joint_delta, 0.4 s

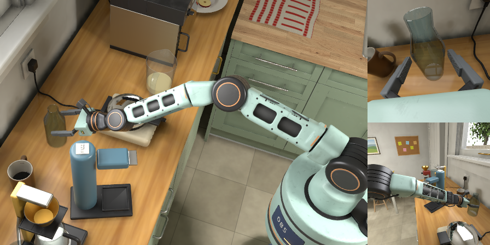R joints 63 81 39 56 11 -16 -51, 687 -645 108, 71 -58 -41, -63 -77 0, 80. Torso joints 297. Camera 947 375 1469, -38 -49 -78, -87 47 13

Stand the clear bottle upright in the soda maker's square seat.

R446552465358530568498500
